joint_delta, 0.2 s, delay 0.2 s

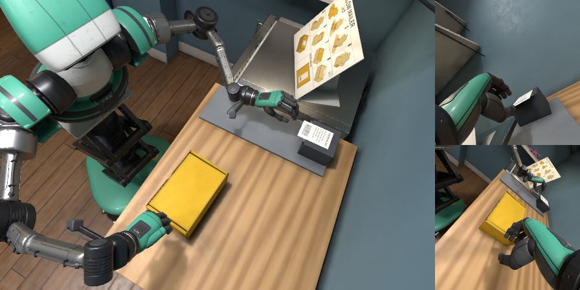R joints 89 48 -51 77 106 -100 -61, 556 -235 992, 4 -3 -100, -5 100 -4, 39, tips 15 20 124, 21 74 125, 4 74 125, -13 75 122, -28 77 109. L joints 72 72 -73 109 -28 -53 107, 670 356 966, 84 20 -50, -49 -13 -86, 24, tips 15 -27 124, 21 -66 125, 4 -66 125, -12 -67 122, -27 -69 109. Torso joints 174. Base. Camera 742 -258 1724, -24 42 -87, 80 59 6

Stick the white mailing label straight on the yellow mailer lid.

R500500500500500500500501t500501500i500500500m500500500r500501500l500501500 L458444494419351481602501t500500500i500500500m500501500l500500500 B500500500
